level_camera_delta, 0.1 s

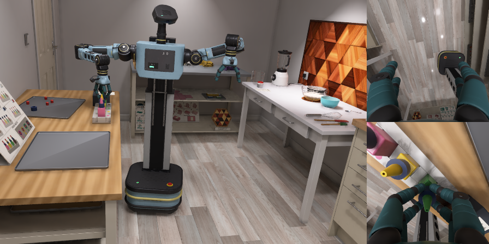R -453 529 1858, -1 100 0, -83 0 55, 6, tips 19 -12 130, 19 11 129, -19 12 130, -19 -13 130. L 284 359 1815, 0 100 0, -100 0 0, 112, tips 19 66 131, 19 -66 131, -19 -66 131, -19 66 131. Base. Camera 1482, 2 33 94, 100 -7 0

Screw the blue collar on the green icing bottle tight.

R500500500500494500494t499499500i500499499m500497499r500503499 L500500500 B500500500
